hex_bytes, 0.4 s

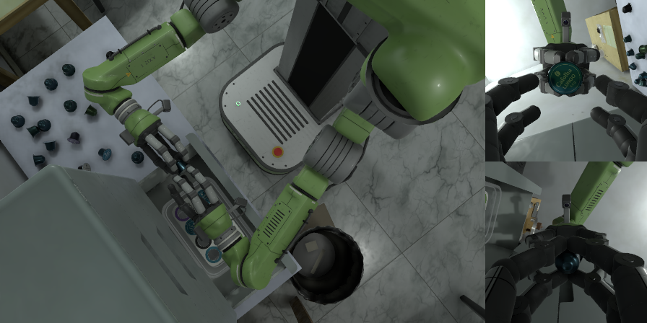R -144 974 75, 69 3 -72, 30 -92 24, 0, tips 19 -5 146, 18 8 146, -18 8 146, -18 -5 146. L -135 968 38, -62 1 78, -29 92 -24, 54, tips 19 35 147, 18 -34 147, -18 -35 147, -18 35 147. Base. Camera 1230, 0 100 8, 100 0 0

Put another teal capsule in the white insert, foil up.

800800800800800800FFF8008008008008008008008008008008008007F98038D2800800800B0680078B80080087680080086880180078A800800800800
